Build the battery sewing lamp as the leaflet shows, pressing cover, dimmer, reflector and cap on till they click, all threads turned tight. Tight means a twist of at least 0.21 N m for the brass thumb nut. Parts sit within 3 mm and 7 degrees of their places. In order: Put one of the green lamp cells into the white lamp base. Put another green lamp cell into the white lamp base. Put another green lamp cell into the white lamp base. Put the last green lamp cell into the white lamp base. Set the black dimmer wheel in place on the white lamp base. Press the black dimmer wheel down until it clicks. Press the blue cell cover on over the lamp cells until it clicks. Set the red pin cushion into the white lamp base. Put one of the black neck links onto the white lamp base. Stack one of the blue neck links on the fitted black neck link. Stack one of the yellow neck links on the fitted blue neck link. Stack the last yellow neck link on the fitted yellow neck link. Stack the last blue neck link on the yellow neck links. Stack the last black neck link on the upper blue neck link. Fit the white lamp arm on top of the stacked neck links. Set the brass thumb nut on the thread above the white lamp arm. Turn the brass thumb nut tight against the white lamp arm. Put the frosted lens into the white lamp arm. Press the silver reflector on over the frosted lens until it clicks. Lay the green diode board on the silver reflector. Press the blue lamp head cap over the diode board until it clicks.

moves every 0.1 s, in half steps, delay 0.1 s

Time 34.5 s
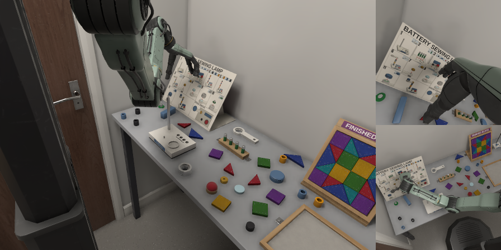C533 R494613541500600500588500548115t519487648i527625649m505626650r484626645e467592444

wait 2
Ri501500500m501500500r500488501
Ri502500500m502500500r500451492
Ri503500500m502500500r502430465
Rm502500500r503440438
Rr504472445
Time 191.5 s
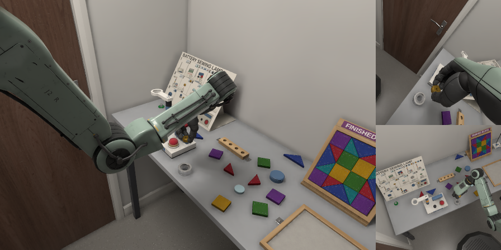C533 R501630439500600499433501575017t519536648i531573650m508572650r486552567e457593373

R469468602502474500500
R468468597502474500500
R469468595502474500500
R471470594502476500500
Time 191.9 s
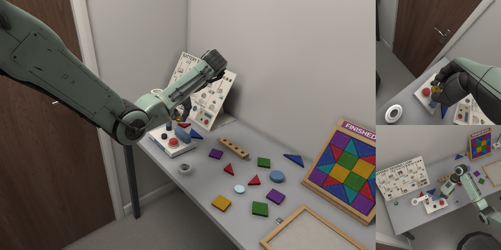C533 R494623462500600499419501559017t519536648i531572650m508572650r486552567e462584389

R472470592502476500500
R472470590502476500500
R475472580502478500500
R477476569502482500500
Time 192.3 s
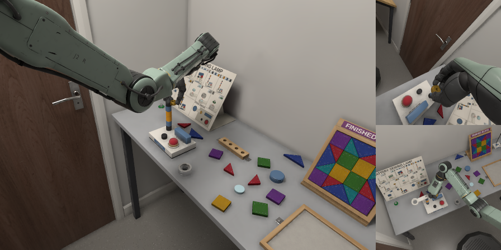C533 R487616482500600499409500542017t519536648i531572650m508572650r486552567e465570407

R481484561502484500500t503518495i498488496m500492496
R486500550502488499500
R489512536502492499500
R494510517500496500500
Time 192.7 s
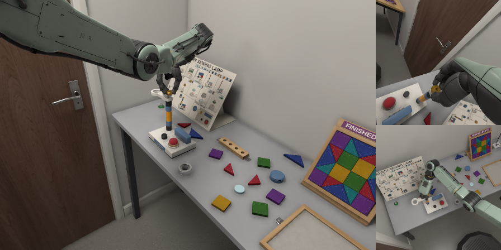C533 R483614496500600500405500530017t520536648i532572650m508572649r486552567e467554420

R499500504500498500500
hold
R500500498
hold
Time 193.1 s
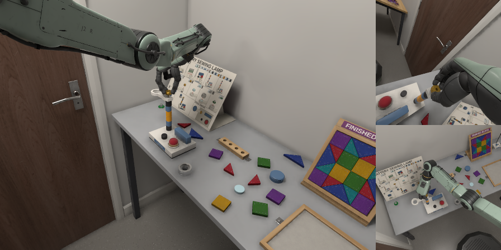C533 R482615499500600499404500528017t520536649i532572650m508572649r486552567e467550423

R500504500502500500500
R500508500
R499510498502500499500
R500510498
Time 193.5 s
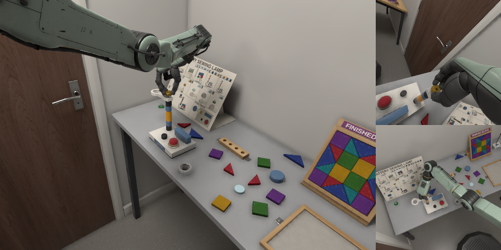C533 R482616499500600501404500528017t520536649i532572650m508572649r486552567e467552422

R500512500500500500500
R501512502
hold
hold
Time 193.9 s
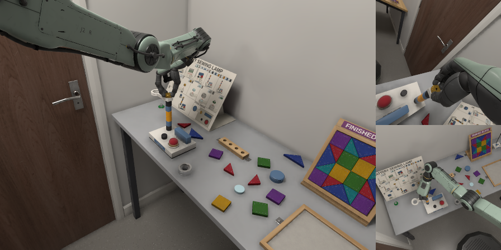C533 R482618498500600501404500528017t520536649i532572650m508571649r486552567e467551423

R502504500500514500500
R502504500500528500500t500519495m500493497
R502504500500538500500
R502504500500546498500
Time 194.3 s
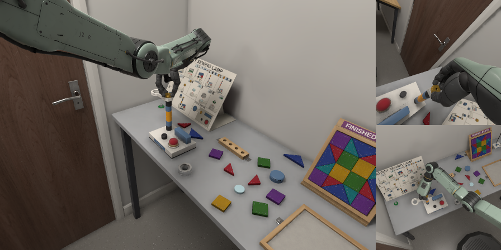C533 R482618498500600501407499537017t520536649i532572650m508571649r486552567e466556419

R501504502500552498500
R501504502500558500500
R501504502500566500500
R501504502500572500500
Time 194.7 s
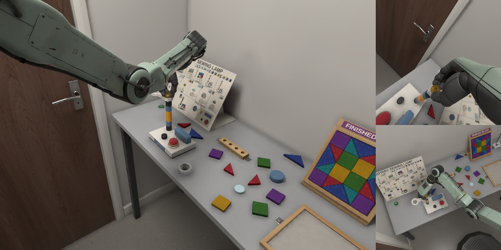C533 R482618498500600500433500574017t519536649i532572650m508572649r486552567e458574407

R501504502500574500500
R501504502500574498500
R501504502500572498500
R501504502500572500500
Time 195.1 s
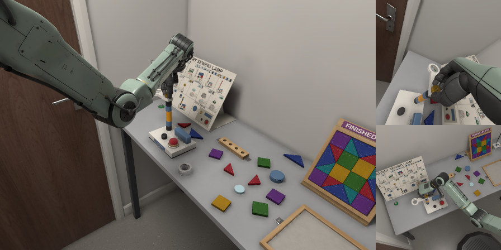C533 R482618498500600500476500597017t519536649i532572650m508572649r486552567e451583399

R501504502500572500500
R501504502500570498500t503519494i497490496
R501504502500570498500
R501504502500570498500
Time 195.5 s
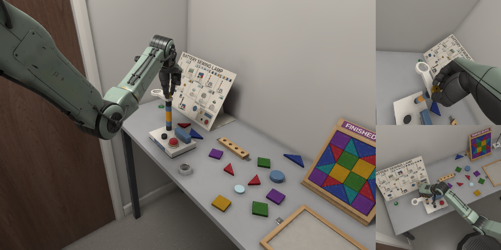C533 R482618499500600500529500596017t519535649i532571650m508572649r486552567e443588395

R501504502498570500500
R502504500498572500500
R502504500500572498500
R501504502500572498500
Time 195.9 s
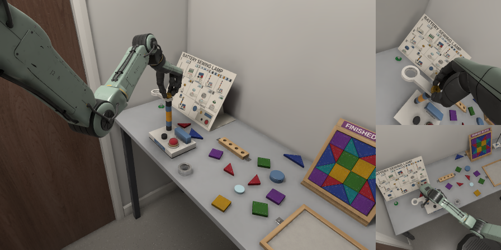C533 R482618499500600500579500562017t519535649i531571650m508571649r486552567e436587400

R501504502498574500500
R501504502498574500500
R501504502498574500500
R502504500500574500500
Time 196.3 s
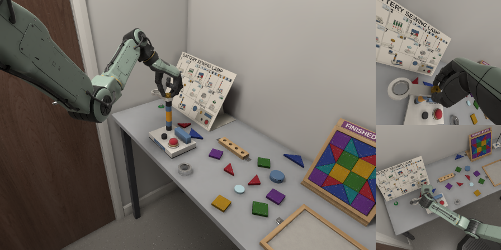C533 R482618498500600500598500518017t518535649i531571650m508571649r486552567e434582408

R502504500500572500500t505521494m500494498
R501504502498566500500
R501504502498558500500
R501504502500554500500
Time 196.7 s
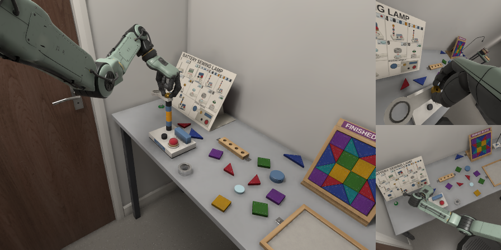C533 R482618498500600500594500465017t518535649i531571650m508572649r486552567e435569422

R502502500500538500500
hold
hold
R500502502500500498500t505518495i499492497
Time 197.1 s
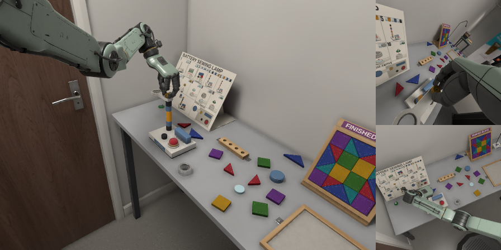C533 R482618498500600499581500441017t518535649i531571650m508572649r486552567e437559429

R497504503499496496500t502508498i499496499m500497499
R497504503499492498500t499500500i499500500m500500499
R500504502500484500500t499499500i499500500m500501500
R500504502500468500500t499498500i500500499
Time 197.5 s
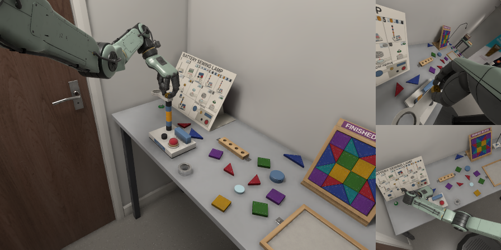C533 R482618498502600499583498444018t519535648i531573650m508573650r486552567e436560429

R500502500500456498500m500501500
R498502500500446498500t500498500i500501500m500502500
R498502500500436500500t500496500i500504500m500505500
R500502500500430500500
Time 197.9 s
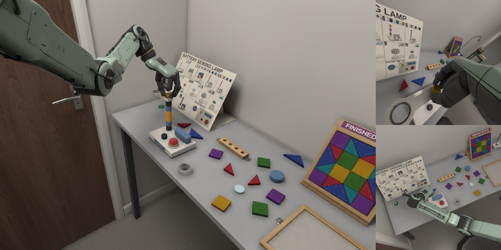C533 R482618498502600499596497472022t518533649i531574650m508575649r486552567e433572419

R500500498502428500500t500498500m500503500
R500500498502428500500t501501500i500503500m500502500r500498504
R500500498502428500500t501502500r500499506
R500500498502430500500t502502500r500499506
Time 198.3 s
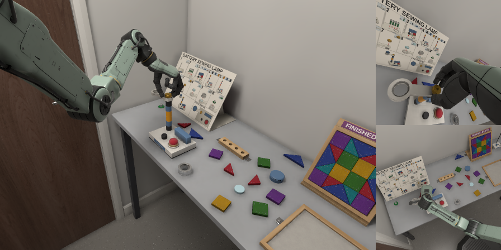C533 R481618498502600500594498533029t518530649i531578650m508579650r486551570e434586402

R500500498502430500500r500499506
R502500499502430500500t501501500r500498505
R502500499502432500500r500498505
R500500498502434500500
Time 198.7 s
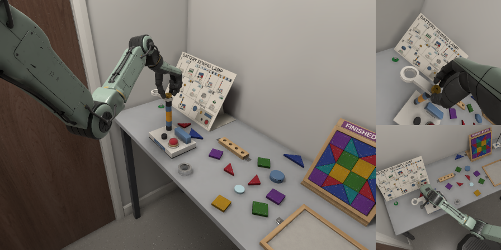C533 R482618498502600502568498573029t519532649i531579650m508580650r486549576e436589395

R500498500500436502500
R502500500500436502500
R502500500501434502500
R502500499501432502500
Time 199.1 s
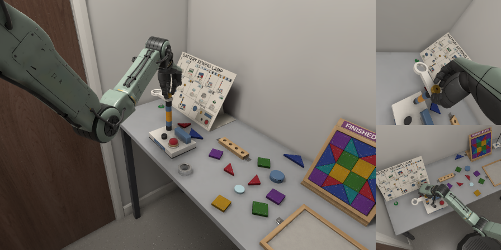C533 R482618498501600502524498597028t519532649i531579650m508580650r486548579e442589393

R502500499500430502500
R502500500500428502500
R502498500500428502500
R500498500500428502500
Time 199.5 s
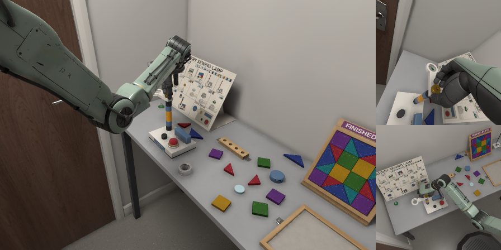C533 R482618498500600503471497596028t519532649i531579650m508580650r486548579e452583398

R500498500500430502500
R500498500500436502500
R500498500498442501500
R500498500500450500500
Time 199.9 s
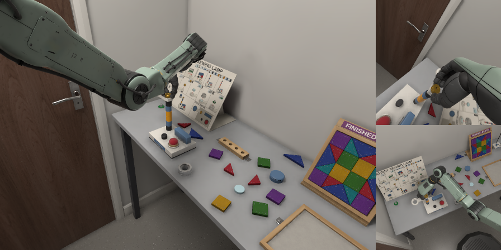C533 R482618498498600502426497568028t519532649i531580650m508580650r486548579e461570409

R500498500500458500500
R500500500498462500500
R500498500500470500500
hold
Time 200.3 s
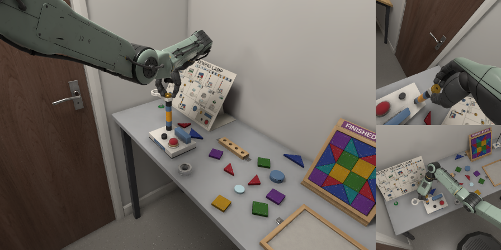C533 R482618498497600501408497538028t519532649i531579650m508580650r486548579e467556419

hold
hold
Rt500503500i500498500m500497500
R500500500498504500500t500505500i500496500m500496500
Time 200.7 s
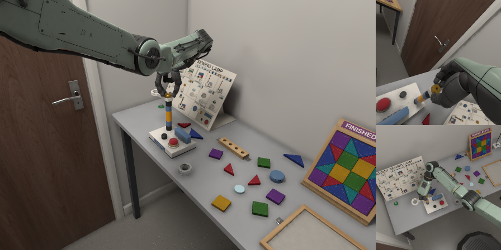C533 R482618498497600501405497533028t519532649i531580650m508580650r486548579e468553421

R500500500498506500500m500496500
R500500500500512500500t500504500i500496500m500496500
R500500500500526500500t500499500i500501500m500496500
R500500500500540500500m500499500
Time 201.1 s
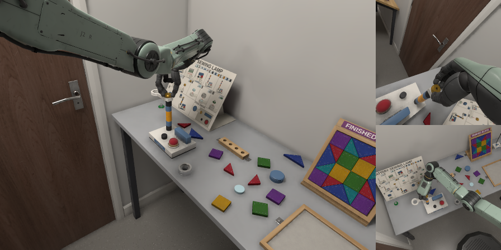C533 R482618498497600501407497538021t519536649i531576650m508576650r486548579e467555419

R500500500500546500500t501507498i499497499m500499499r500500499
R500500498500552500500t502514496i499493498m500495497r500500497
R499500498500558500500t502519495i498490498m500492497r500500496
R498500500502564499500
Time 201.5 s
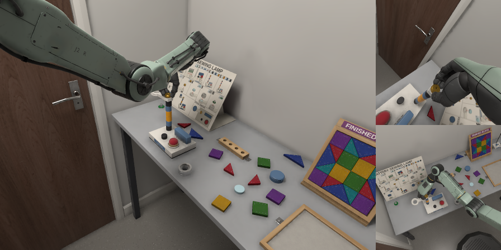C533 R482618498498600501426498567019t519537648i531576650m508575649r486548578e462569410

R496500499500570498500r500500497
R496500499500572500500r500500497
R498502500500572500500r500500497
R498502501500570500500r500501497
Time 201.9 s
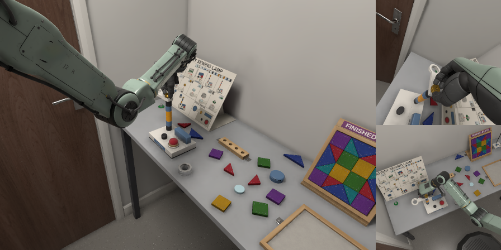C533 R482618498499600502470498595018t518538648i530575650m508574649r486548574e452583399

R498500501500568498500r500501497
R498500501500568498500
R498502501500568498500t504517495r500501497
R497502503499568498500
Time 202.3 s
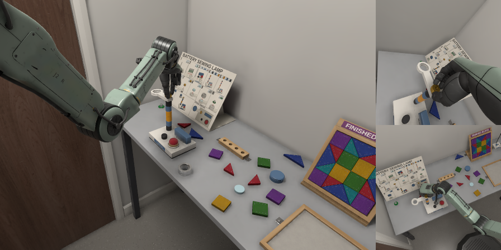C533 R482618498500600503523497597018t518538648i530575650m508574649r486549570e443589393

R499500504498568500500
R499500504498570500500i499492497r500502499
R499502504499570498500
R499500504499572498500
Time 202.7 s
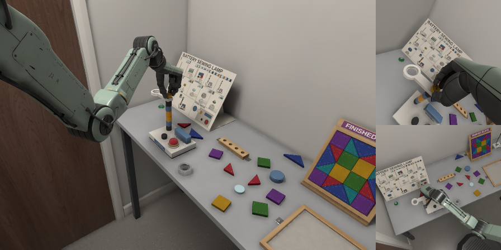C533 R482618498501600502574498567018t519537648i531575650m508573649r486551568e435589396

R499500504498572500500
R501500506498572500500
R501500506498572500500
R501500504498572500500
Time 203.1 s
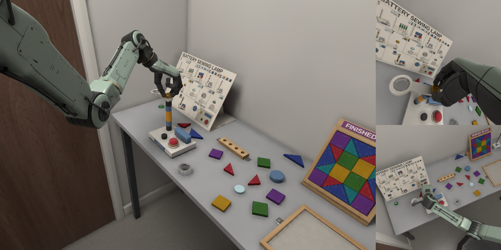C533 R481618498502600501598498518018t518537648i531575649m508573649r486552568e433582408

R501500504496570499500
R502500507496566499500
R503500505498562500500
R503500505498556501500
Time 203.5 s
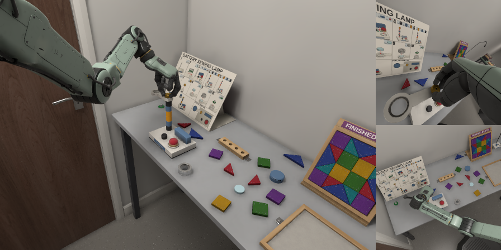C533 R481618498503600500596497472018t518537648i531575649m508573649r486552568e433572419

R503500503498540501500
R503500503498520500500
hold
hold
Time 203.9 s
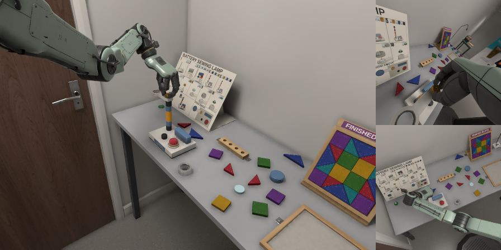C533 R481618498503600499583497444018t517538648i531575649m508574649r486552568e435561428

R504500501500498502500t506517495
Rt505513497i499494499m500495498
R503500503t501504499i500498499m500498499
R503500503498496500500t499500500i500501500m500501500
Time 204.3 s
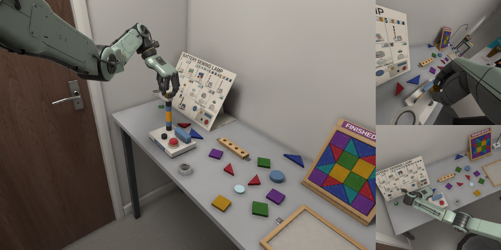C533 R481618498502600499583498444018t518537648i531575650m508574649r486552568e435561428

R501500502498490500500t499500500
R501500502500482502500t500500499i500501500m500501500
R502500500500466502500t501500500i500501500m500501500
R500500498500450500500t501497500i500503500m500503500
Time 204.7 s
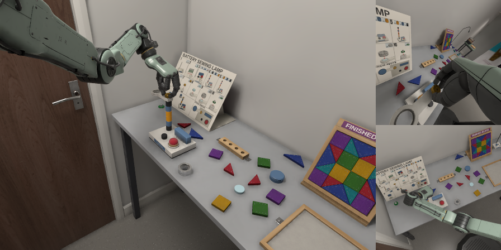C533 R481618499502600499587498451021t517535649i531576650m508576650r486552568e435564426

R499500498500440500500i500502500
R499502498500434500500i500501500
R500502498500430500500m500501500r500499502
R500500498500430498500t501500500m500501500r500498506
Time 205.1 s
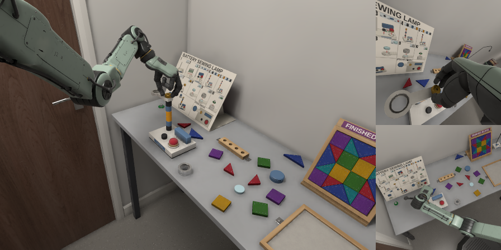C533 R481618498502600500600498493027t517533649i531579650m508578650r486552568e433577414

R500500498500430500500i500501500r500499506
R500502498500430500500t502500500m500501500r500499507
R502502499502430500500t501500500r500499506
R500502498501430502500r500498505
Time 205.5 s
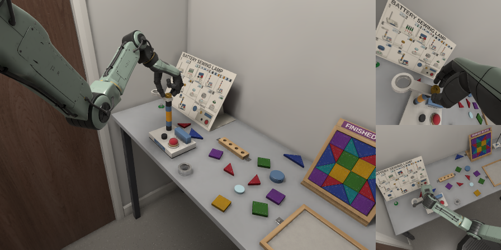C533 R481618498503600500589497546027t518533649i531579650m508579650r486550574e434587401

R500500500501432502500
R502502500502432500500
R502502500500432502500r500500501
R500500500500432502500
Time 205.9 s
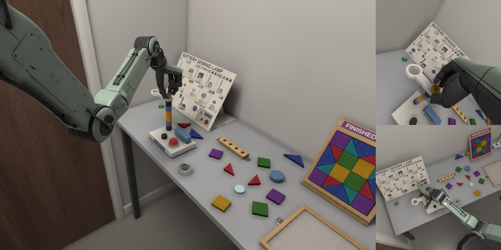C533 R482618498502600502553497585028t519533649i531579650m508580650r486548579e438590393

R500500500501432502500
R502502500500432502500
R502502500500432502500
R501500502499430504500
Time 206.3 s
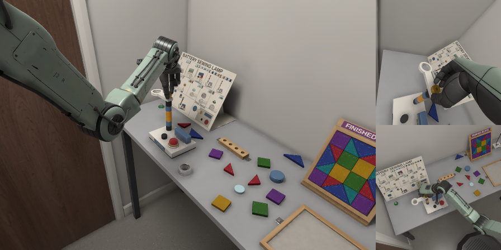C533 R482618498501600503503497600028t519533649i531579650m508580650r486549580e446588394

R500500500499430504500
R502500500500430502500
R502500500498430501500
R500498500498434501500
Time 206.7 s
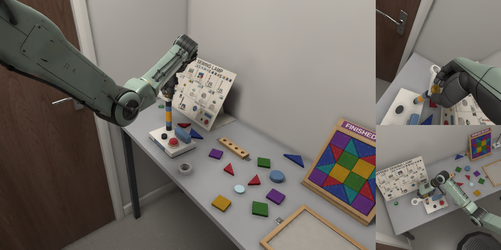C533 R482618498500600503451497587028t519533649i531579650m508580650r486549580e456579402

R500498500500438502500
R500500500500446502500
R500498500500456500500
R500498500498460500500
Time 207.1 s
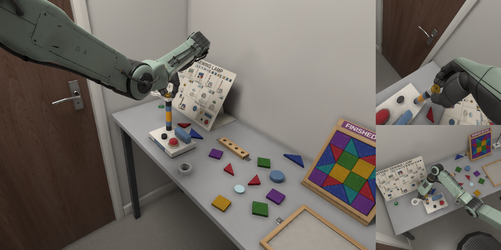C533 R482618498498600502414497551028t519533649i531579650m508580650r486549580e465562415

R500498500498464500500
R500498500500480500500
hold
R500500500500500500500
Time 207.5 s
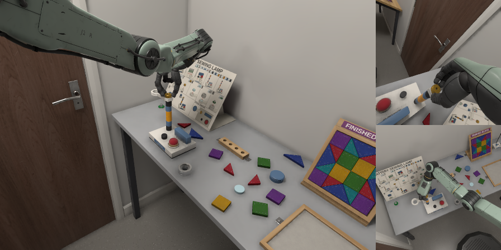C533 R482618498498600501405497532028t519533649i531579650m508580650r486549580e468553421

hold
hold
R500500500500502500500t500502500i500499500m500498500
R500500500500504500500t500505500i500496500m500495500
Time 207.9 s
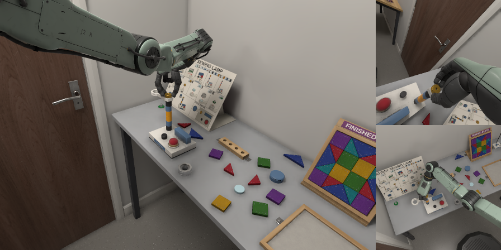C533 R482618498498600501405497532028t519533649i531579650m508580650r486549580e468552421

R499500498500506500500
R499500498500512500500t500504500i500496500m500495500
R500500500500526500500t501499500i500501500m500495500
R500502500500538500500t502506499i499498500m500497499r500500499
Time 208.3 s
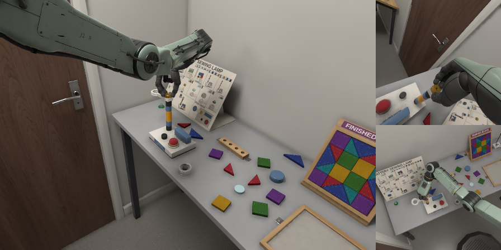C533 R482618498498600501407497538021t518536649i531576650m508575650r486549580e467556419

R500500498500546500500t502513496i499495498m500496497r500500496
R499500498500554500500t503519494i499492498m499493496
R499500498500558500500r500500496
R496500499500564500500t503517495i499492498r500500497
